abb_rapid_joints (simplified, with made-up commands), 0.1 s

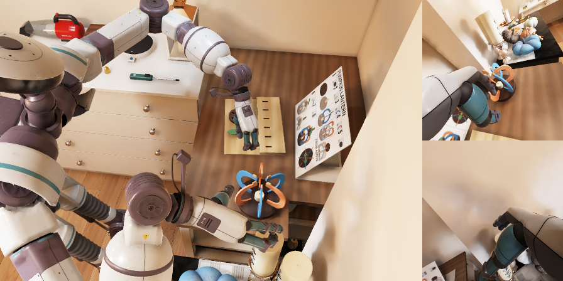R joints 68 48 -11 136 45 -106 104, 635 -257 525, 53 53 -66, 69 -72 -2, 119, tips 21 -14 152, 30 130 154, 6 130 155. L joints 101 64 -93 109 99 -46 -24, 650 215 184, -1 -3 -100, -45 89 -2, 42, tips 21 -27 153, 34 -89 155, 9 -89 154. Torso joints 503. Base. Camera 574 -627 1253, -4 62 -79, 100 3 -3
T_ROB_R: MoveAbsJ [67.6,47.7,-11.5,135.8,44.5,-105.6,103.6], v10, fine, tool0;
T_ROB_R: g_MoveTo 119.0;
T_ROB_R: Set_thumb [21.3,-13.6,151.9];
T_ROB_R: Set_index [29.9,129.6,153.6];
T_ROB_R: Set_middle [5.8,130.3,154.5];
T_ROB_L: MoveAbsJ [101.3,63.7,-93.0,109.3,99.0,-45.5,-24.3], v10, fine, tool0;
T_ROB_L: g_MoveTo 41.7;
T_ROB_L: Set_thumb [21.4,-27.2,152.9];
T_ROB_L: Set_index [33.8,-89.2,154.6];
T_ROB_L: Set_middle [9.4,-89.3,154.3];
Set_torso [503.3];
Set_base [0.0,0.0,0.0];

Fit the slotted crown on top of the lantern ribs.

T_ROB_R: MoveAbsJ [67.6,47.7,-11.5,135.8,44.5,-105.6,103.7], v10, fine, tool0;
T_ROB_R: Set_thumb [21.2,-13.5,151.9];
T_ROB_R: Set_index [30.0,129.5,153.6];
T_ROB_R: Set_middle [5.7,130.2,154.5];
T_ROB_L: MoveAbsJ [99.8,67.6,-92.5,107.1,102.7,-46.2,-31.2], v400, fine, tool0;
T_ROB_L: g_MoveTo 41.9;
T_ROB_L: Set_thumb [21.6,-26.9,153.0];
T_ROB_L: Set_index [33.7,-89.3,154.6];
T_ROB_L: Set_middle [9.4,-89.4,154.2];
